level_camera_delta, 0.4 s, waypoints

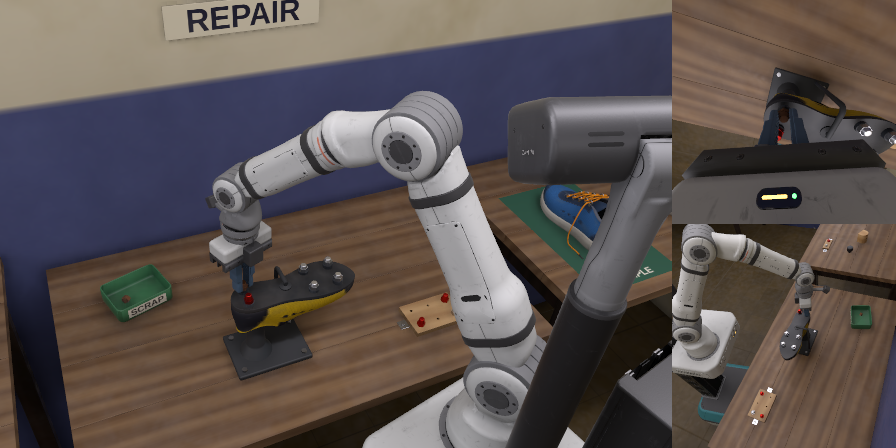R -132 862 881, -1 100 0, 70 1 72, 15. Base. Camera 1057, 4 63 78, 100 -6 0

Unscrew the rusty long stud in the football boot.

R500498500500500501515 B499500500
